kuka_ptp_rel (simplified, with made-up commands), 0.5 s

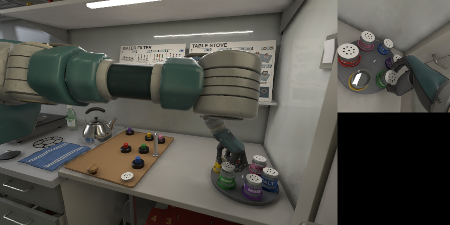R joints 71 86 -90 98 58 -88 123, 395 -550 962, 3 9 -100, -26 -96 -9, 42, tips 16 18 124, 24 75 125, 6 75 125, -10 42 57, -22 41 53. Torso joints 786. Base. Camera -174 -502 1303, 92 29 -27, 31 -95 0

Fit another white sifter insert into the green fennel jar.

PTP_REL {A1 -1.13, A2 -1.79, A3 -0.84, A4 0.56, A5 -4.26, A6 -2.28, A7 3.22}
GRIP(27.6)
